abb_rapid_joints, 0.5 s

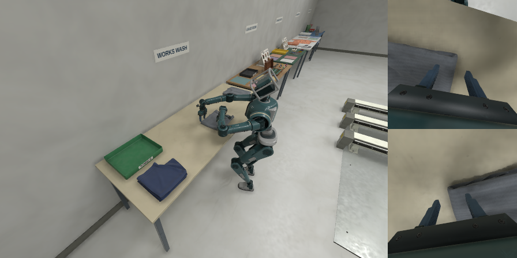R joints 88 -8 -90 30 -92 89 -121, 600 6 74, 0 -1 -100, -35 -94 1, 61. L joints 82 31 -83 115 -99 94 63, 393 73 76, 6 -2 -100, 34 94 1, 61. Torso joints 320. Base. Camera 216 1428 1110, 25 -74 -62, -95 -31 -2
T_ROB_R: MoveAbsJ [88.5,-8.3,-89.5,30.4,-91.6,89.3,-120.9], vmax, fine, tool0;
T_ROB_R: g_MoveTo 60.5;
T_ROB_L: MoveAbsJ [81.5,30.7,-83.0,114.5,-99.0,94.1,63.0], vmax, fine, tool0;
T_ROB_L: g_MoveTo 61.1;
Set_torso [320.4];
Set_base [0.0,0.0,0.0];

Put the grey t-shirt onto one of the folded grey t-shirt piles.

T_ROB_R: MoveAbsJ [85.2,-15.0,-92.1,18.5,-93.3,89.0,-125.9], vmax, fine, tool0;
T_ROB_L: MoveAbsJ [76.3,32.9,-84.1,113.9,-101.9,87.9,59.8], vmax, fine, tool0;
Set_base [0.0,0.2,0.0];
